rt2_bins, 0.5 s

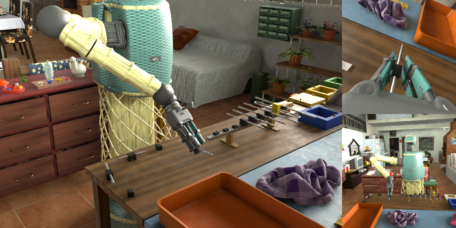R 801 -152 87, 74 19 -65, 25 -97 0, 21. Base. Camera 1850 -866 706, -80 47 -37, 50 87 0

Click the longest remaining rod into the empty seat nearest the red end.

0 109 202 170 129 128 118 234 128 128 128
